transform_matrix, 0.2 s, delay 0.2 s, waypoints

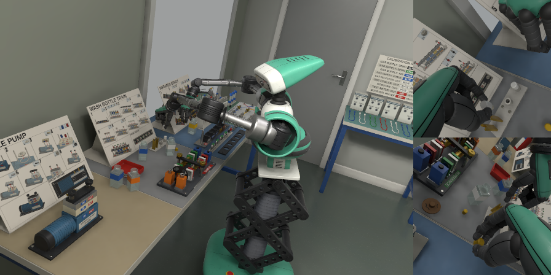R 498 -245 137, 0 0 -100, 28 96 0, 4, tips 15 36 124, 23 55 125, 5 56 125, -10 43 56, -22 41 51. L 590 -115 135, 2 0 -100, -71 71 -1, 2, tips 15 -34 124, 16 -60 125, 7 -44 67, -9 -40 59, -21 -40 53. Base. Camera 256 1543 882, 5 -91 -42, -98 -14 17
right matrix: -0.961 0.278 0.000 0.498 0.278 0.961 -0.005 -0.245 -0.001 -0.004 -1.000 0.137; gripper: 0.004; thumb: 0.015 0.036 0.124; index: 0.023 0.055 0.125; middle: 0.005 0.056 0.125; ring: -0.010 0.043 0.056; little: -0.022 0.041 0.051
left matrix: -0.709 -0.705 0.018 0.590 -0.705 0.709 -0.002 -0.115 -0.012 -0.015 -1.000 0.135; gripper: 0.002; thumb: 0.015 -0.034 0.124; index: 0.016 -0.060 0.125; middle: 0.007 -0.044 0.067; ring: -0.009 -0.040 0.059; little: -0.021 -0.040 0.053
base: 0.000 0.000 0.000

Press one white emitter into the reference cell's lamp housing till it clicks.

right matrix: -0.961 0.277 0.000 0.498 0.277 0.961 -0.006 -0.244 -0.002 -0.006 -1.000 0.137; gripper: 0.000; thumb: 0.014 0.047 0.121; index: 0.022 0.050 0.124; middle: 0.006 0.050 0.123; little: -0.021 0.041 0.051
left matrix: -0.715 -0.699 0.008 0.570 -0.699 0.715 0.005 -0.061 -0.009 -0.002 -1.000 0.156; gripper: 0.000; thumb: 0.017 -0.050 0.119; index: 0.019 -0.043 0.119; middle: 0.007 -0.044 0.065; ring: -0.009 -0.041 0.057; little: -0.021 -0.041 0.052
base: 0.001 0.001 0.000
